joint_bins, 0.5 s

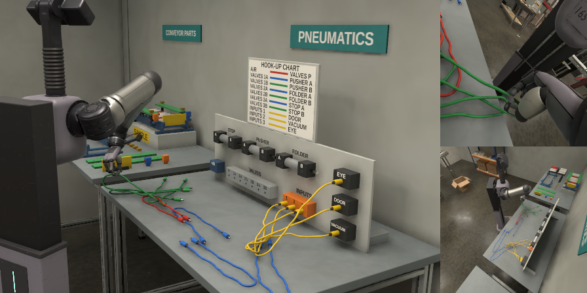R joints 114 4 45 101 146 74 59, 315 -8 932, 2 -21 -98, -99 -11 0, 0, tips 14 31 91, 16 44 93, 5 38 53, -8 36 47. Torso joints 825. Base. Camera -1099 -1292 1488, 84 49 -23, 51 -86 1

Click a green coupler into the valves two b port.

159 135 147 134 137 151 131 0 128 128 128 128 128 128 128 128 128 128 128 128 128 128 128 128
